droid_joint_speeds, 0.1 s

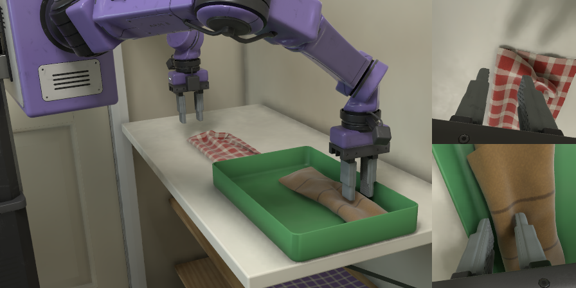R joints 118 69 36 96 -62 -72 -40, 476 -434 35, 0 0 -100, -99 16 0, 28. L joints 136 8 27 120 -42 -36 -27, 403 117 70, 0 0 -100, 99 -13 0, 36. Torso joints 752. Base. Camera -156 -1108 426, 43 85 -31, 88 -47 -5

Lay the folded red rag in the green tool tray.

[0.59, 0.39, 0.00, 0.44, 0.07, -0.70, 0.41, 0.65, -0.01, 0.00, 0.00, -0.01, 0.00, -0.01, -0.01, 0.62, 0.000, 0.000, 0.000, 0.00]
